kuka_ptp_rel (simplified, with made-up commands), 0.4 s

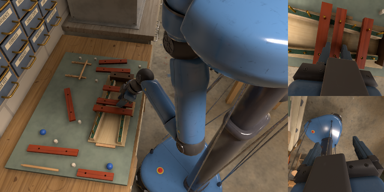R joints 4 -40 142 0 -102 0, 195 -223 97, 0 0 -100, -7 -100 0, 94. L joints -8 -28 129 -24 -82 53, 337 270 84, 36 36 -86, 71 -70 0, 34. Torso joints 740. Base. Camera -205 588 930, 47 -40 -79, -61 -79 4

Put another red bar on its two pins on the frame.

R: PTP_REL {A1 -0.01, A2 0.19, A3 -0.09, A4 0.00, A5 -0.15, A6 0.01}
L: PTP_REL {A1 -2.11, A2 10.89, A3 2.32, A4 1.06, A5 -15.19, A6 -2.26}
